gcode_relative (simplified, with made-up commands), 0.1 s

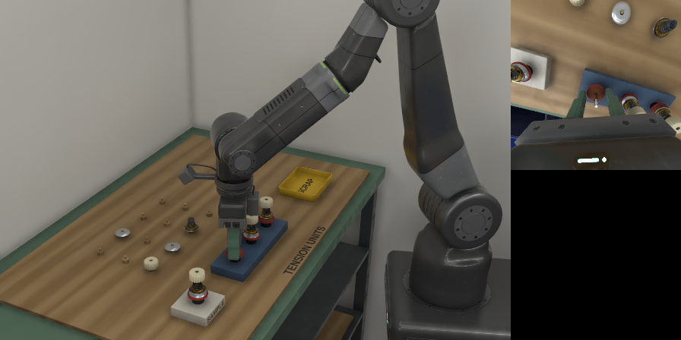R 469 64 60, 0 0 -100, 7 -100 0, 37. Camera 285 1140 780, 12 -88 -46, -99 -14 0

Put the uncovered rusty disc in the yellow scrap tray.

G91 G1 X-0.1 Y0.1 Z-0.3 A0.0 B0.0 C0.0 S20.0
